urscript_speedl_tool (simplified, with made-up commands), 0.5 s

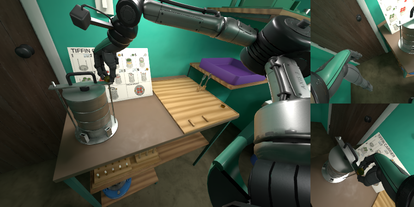R -144 190 359, 0 100 -2, -80 1 60, 21, tips 14 30 124, 24 65 125, 7 66 125, -10 40 66, -22 39 59. L -411 157 75, 0 100 0, 57 0 -82, 96, tips 15 12 123, 21 -106 124, 4 -106 125, -13 -107 122, -28 -104 102. Base. Head -35 29. Camera 439, 7 62 78, 99 -12 0

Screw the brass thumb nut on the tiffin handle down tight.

right: speedl(in_tool([0.001, 0.004, 0.001, 0.00, 0.00, 2.07]), a=5)
right: rq_move(245)
right: set_thumb([0.001, 0.021, -0.007])
right: set_index([-0.001, -0.009, -0.003])
right: set_middle([-0.002, -0.011, -0.006])
right: set_ring([0.002, 0.000, -0.009])
right: set_little([0.001, 0.002, -0.009])
left: speedl(in_tool([0.000, 0.000, 0.000, 0.00, 0.00, 0.00]), a=5)
left: rq_move(0)
left: set_thumb([0.000, 0.000, 0.000])
left: set_index([0.000, 0.000, 0.000])
left: set_middle([0.000, 0.000, 0.000])
left: set_ring([0.000, 0.000, 0.000])
left: set_little([0.000, 0.000, 0.000])
set_base([0.000, 0.000, 0.000])
set_head([0.00, 0.00])
